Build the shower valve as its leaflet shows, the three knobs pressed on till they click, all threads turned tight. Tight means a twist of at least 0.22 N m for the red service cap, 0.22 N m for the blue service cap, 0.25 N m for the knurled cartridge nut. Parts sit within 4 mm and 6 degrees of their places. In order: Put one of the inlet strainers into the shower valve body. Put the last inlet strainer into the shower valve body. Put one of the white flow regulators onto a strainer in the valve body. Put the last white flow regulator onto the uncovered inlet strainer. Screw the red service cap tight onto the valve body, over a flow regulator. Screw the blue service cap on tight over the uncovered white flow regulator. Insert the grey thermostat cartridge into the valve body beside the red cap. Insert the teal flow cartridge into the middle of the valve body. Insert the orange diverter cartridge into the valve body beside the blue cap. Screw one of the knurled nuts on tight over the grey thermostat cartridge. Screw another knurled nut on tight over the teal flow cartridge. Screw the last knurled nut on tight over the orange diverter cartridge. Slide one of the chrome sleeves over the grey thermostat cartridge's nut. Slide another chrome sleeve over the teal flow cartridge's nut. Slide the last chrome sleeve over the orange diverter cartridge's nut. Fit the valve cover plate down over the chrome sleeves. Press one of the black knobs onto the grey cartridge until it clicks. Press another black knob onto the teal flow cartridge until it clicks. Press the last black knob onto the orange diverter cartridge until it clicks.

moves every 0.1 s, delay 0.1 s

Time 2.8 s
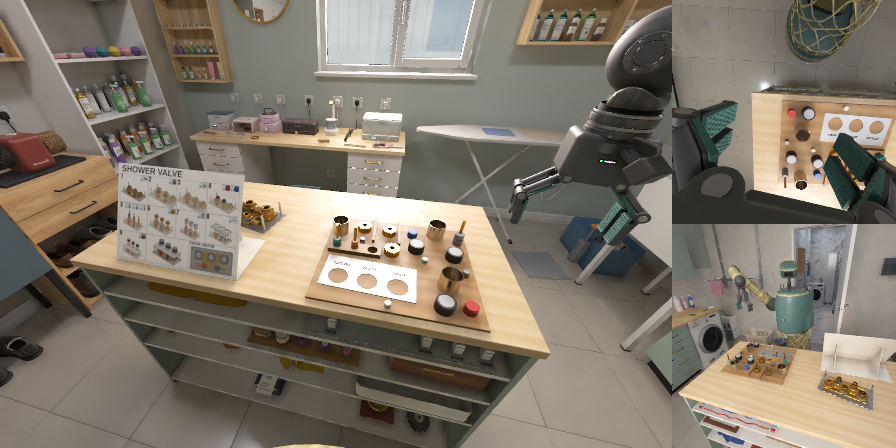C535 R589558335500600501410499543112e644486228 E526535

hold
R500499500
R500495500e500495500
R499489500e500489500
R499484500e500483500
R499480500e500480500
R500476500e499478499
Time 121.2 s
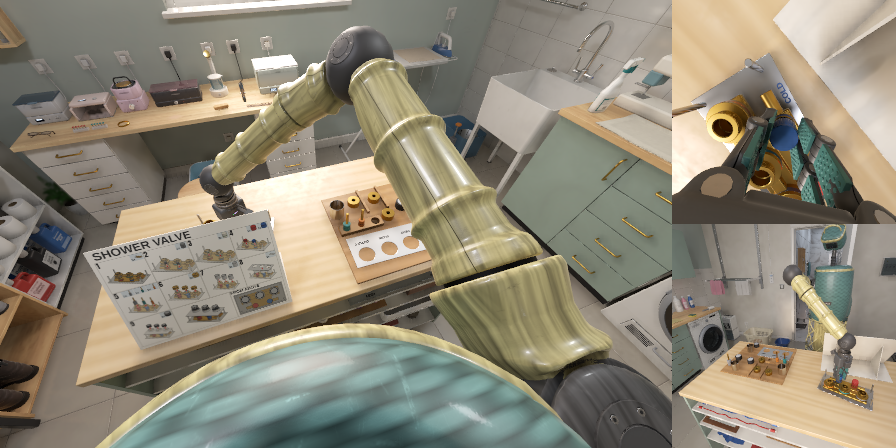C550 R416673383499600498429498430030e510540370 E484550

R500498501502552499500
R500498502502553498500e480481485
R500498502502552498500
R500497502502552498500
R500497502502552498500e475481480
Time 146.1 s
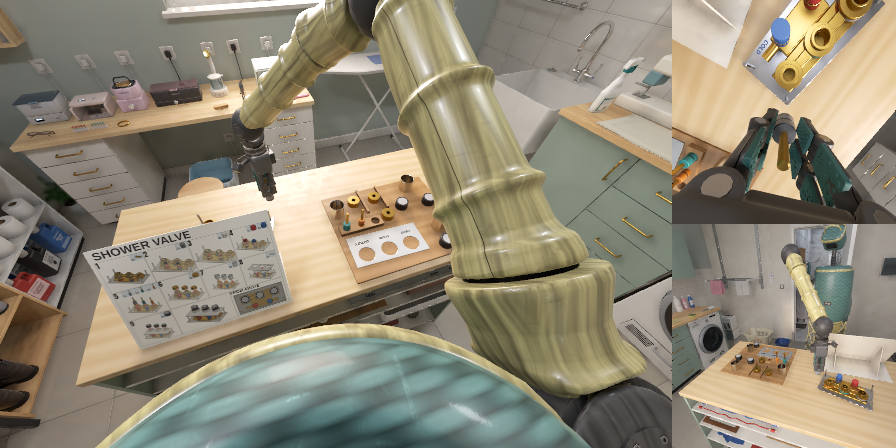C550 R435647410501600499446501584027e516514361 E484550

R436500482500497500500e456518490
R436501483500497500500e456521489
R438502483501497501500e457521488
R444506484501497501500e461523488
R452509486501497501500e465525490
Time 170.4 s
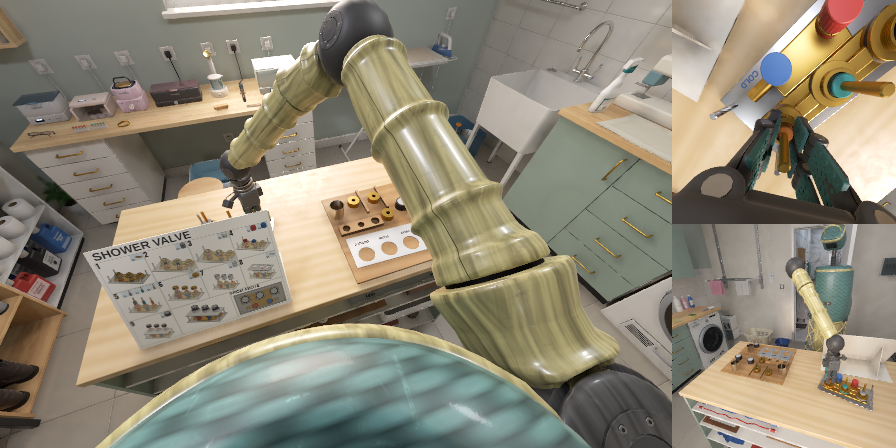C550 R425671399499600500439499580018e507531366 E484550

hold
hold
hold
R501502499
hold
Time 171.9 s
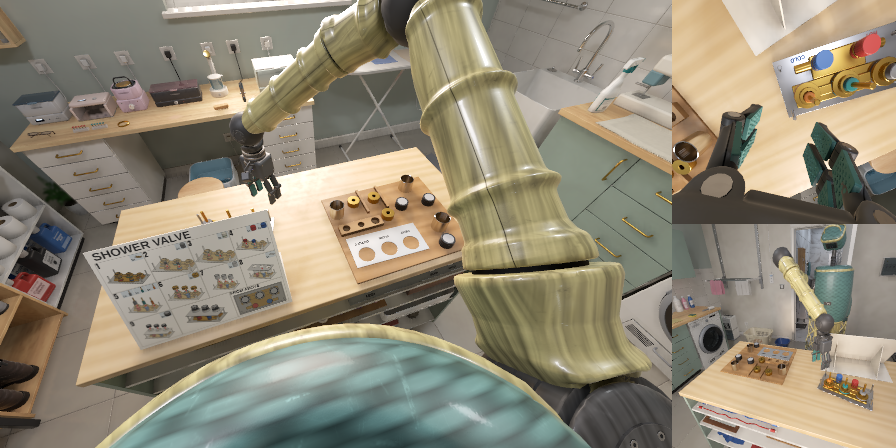C550 R441645405499600500408499540065e530516367 E484550

R542497514499463500500
R542500514499463500500e547513508
R542501514500463499500e546514506
R542500514500462499500e544513504
R541500514499462499500e543513502
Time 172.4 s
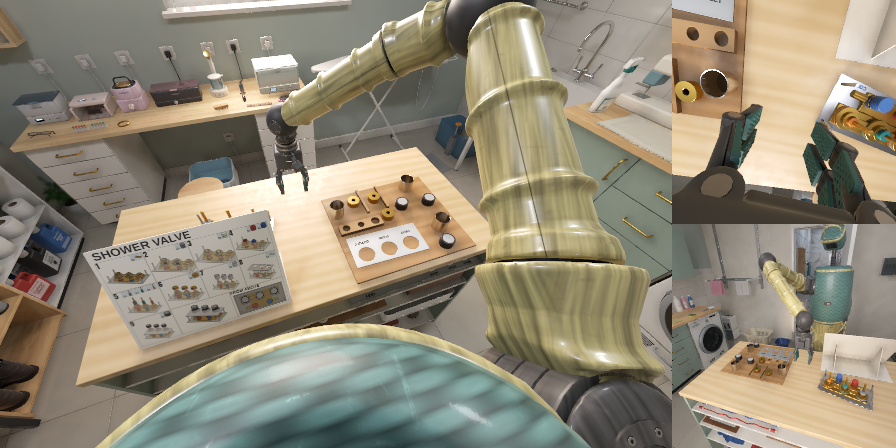C550 R464643413499600500404499472065e556521371 E484550

R540500513499463500500e542513500
R541501514500463500500e541513498
R542500514500463500500e540513497
R542500514500463499500e538513496
R541502514500463500500e536515496
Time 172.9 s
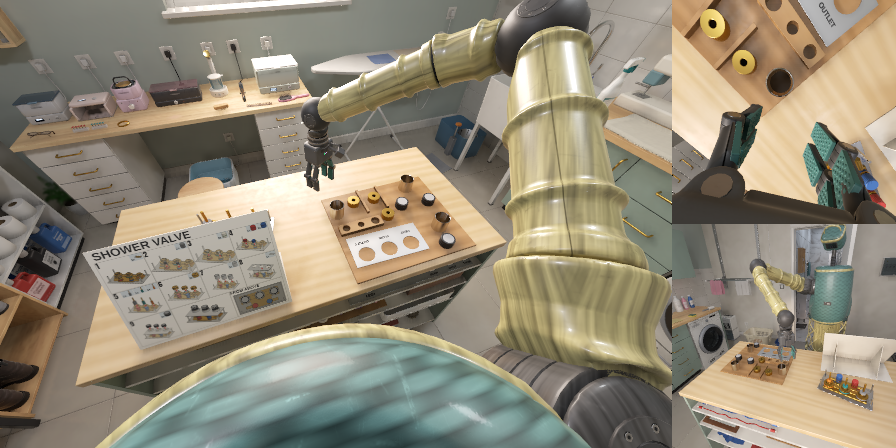C550 R486643421499600500445499417065e579529371 E484550

R541507513500463500500e534516495
R541513514500463500500e530518496
R540521514500464499500e528520496
R534532512500469499500e520525500
R526541508500475500500e513527502
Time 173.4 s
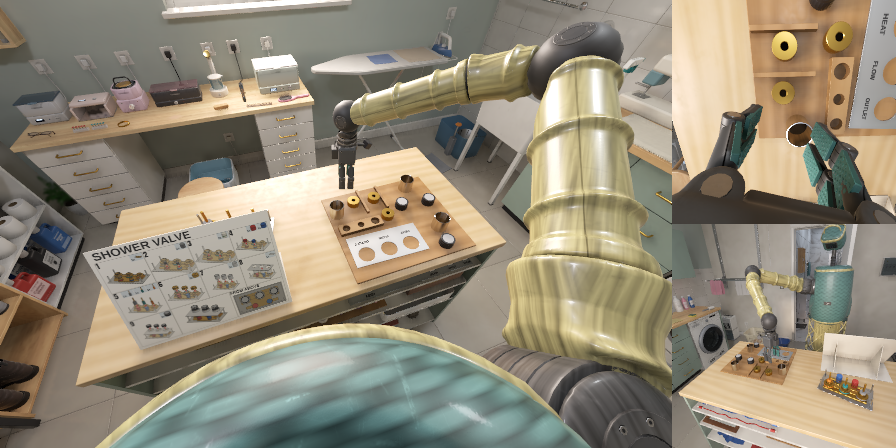C550 R508651429500600500509500400065e597538369 E484550

R516541505500485500500e504523504
R508536502500493500500e498519505
R502526500e497513504
R500517500e497509503
R499507500501500500500
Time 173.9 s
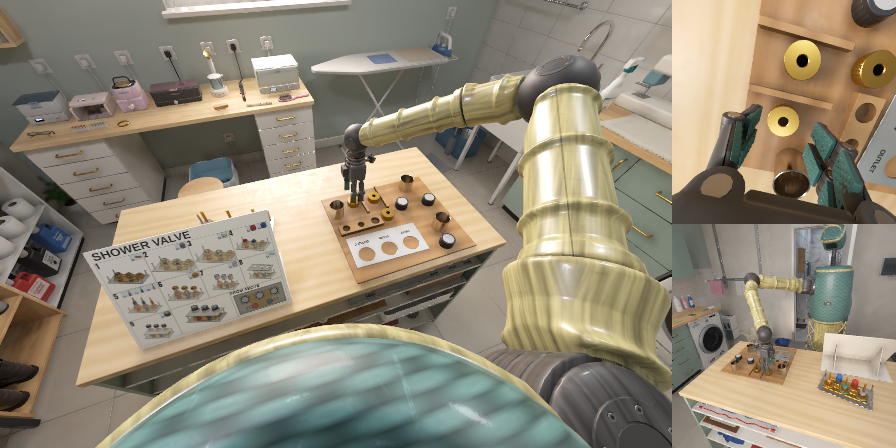C550 R515669431500600499529499404065e600550371 E484550

hold
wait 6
R499500499
hold
hold
hold
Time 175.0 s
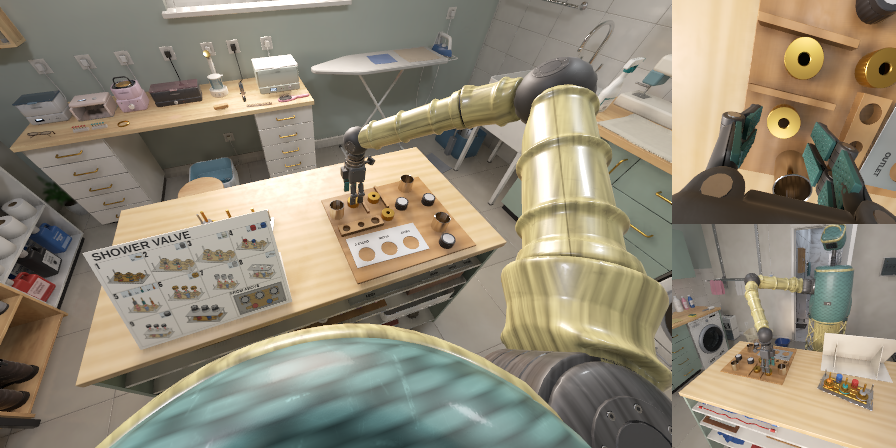C550 R514670431500600500529500404065e599550372 E484550

R500510501
R501519501
R501522501
R500518500
R500510499e499509502
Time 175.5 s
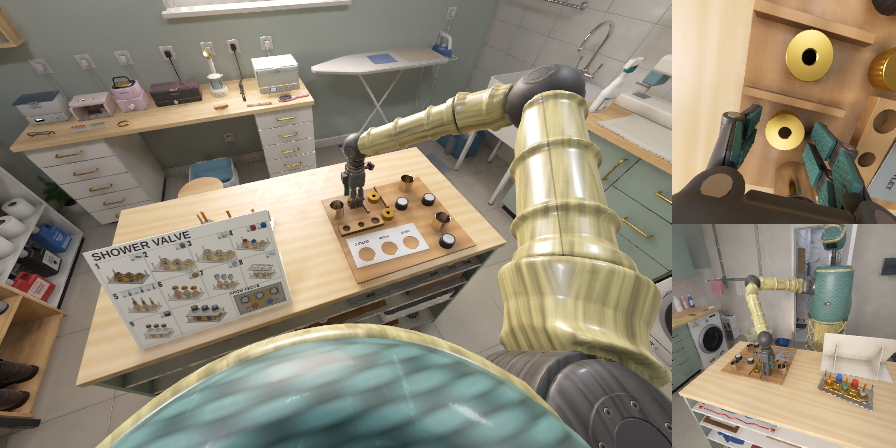C550 R515678432500600500529500404065e597553373 E484550

hold
hold
R500500500500500500473
hold
hold
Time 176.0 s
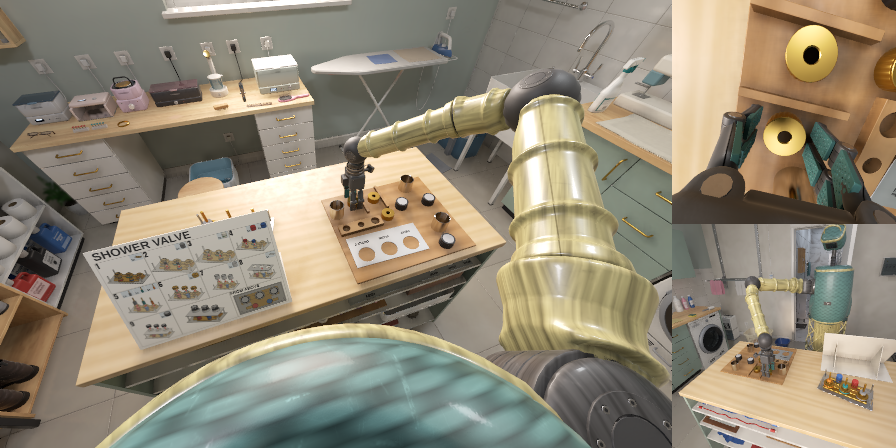C550 R515680432500600500529500404058e597556373 E484550

R499499499
hold
hold
hold
R499489500
R498477499500499500500
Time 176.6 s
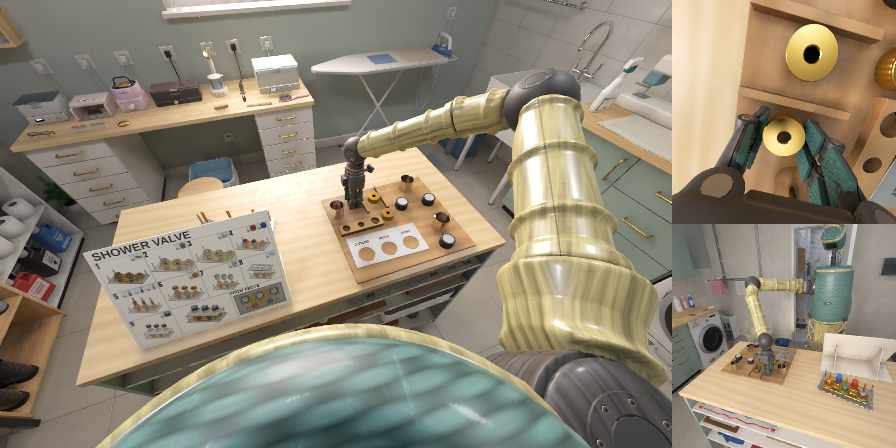C550 R515679432500600500529500404046e597555373 E484550

R492463497500496500500
R483456494500492500500e500479496
R467456491500486499500e490482500
R453464488500480499500
R442475486499475499500
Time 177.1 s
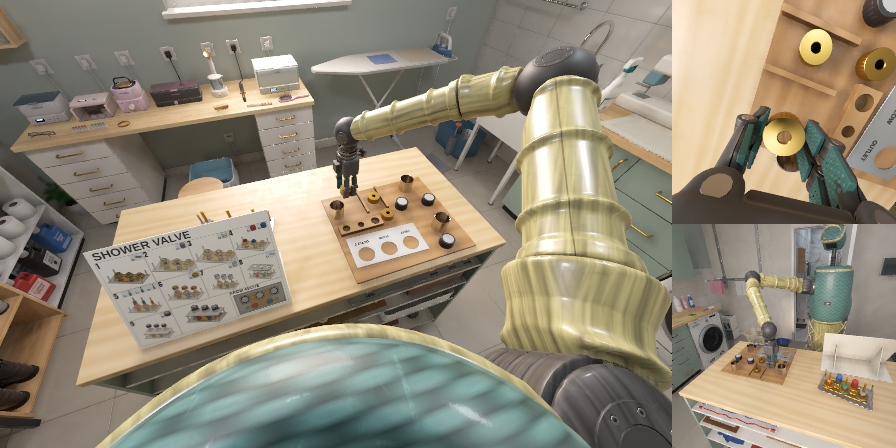C550 R505660429500600500544500410046e596546372 E484550

R436485484499472500500e460496511
R434491483500471500500e456502512
R435493483500471501500e456505511
R435493483500470501500e453503509
R435495483500470501500e453504507
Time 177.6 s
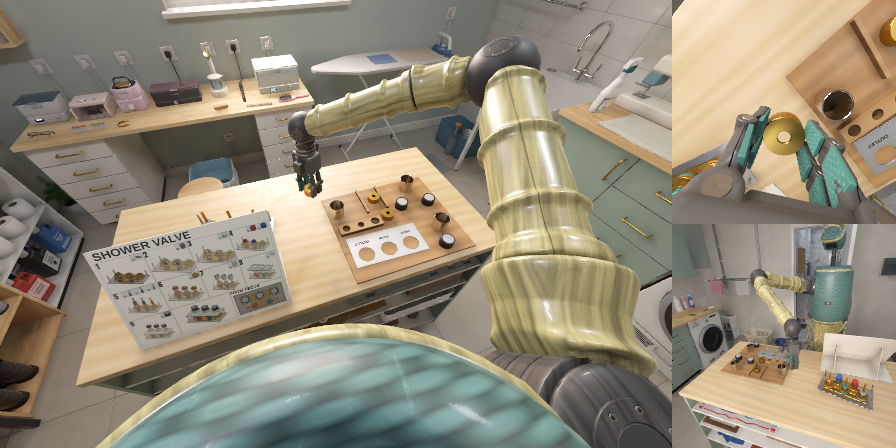C550 R471653420500600500583500444046e574544377 E484550

R434495482500470500500e450507506
R434494482500471500500e449508504
R435494483500471501500e447508502
R434494483500471501500e448508499
R434494483500471501500e446510497
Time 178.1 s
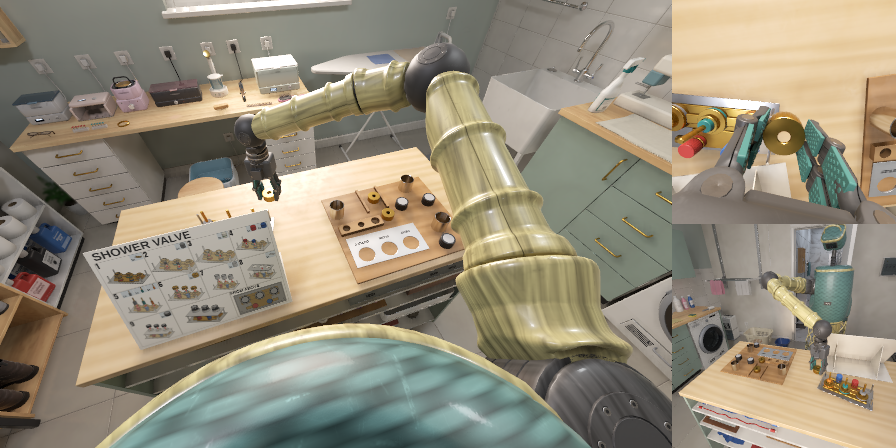C550 R436650410500600499600500497046e547547379 E484550

R435495482500470500500e445510494
R435495482501471500500e446513492
R437494483501472501490
R442496485500474501500
R448498487500476501500e454513487
